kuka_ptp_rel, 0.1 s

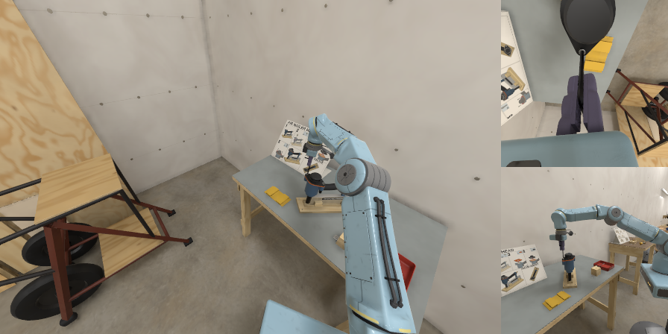R joints -6 58 27 42 -54 101 -91, 723 166 1087, -1 -1 -100, -99 13 1, 4. Torso joints 583. Camera 20 214 1582, 73 27 -63, 34 -94 0

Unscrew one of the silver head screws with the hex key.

PTP_REL {A1 0.40, A2 0.16, A3 1.04, A4 -0.04, A5 -0.90, A6 0.23, A7 -10.71}
GRIP(0.0)
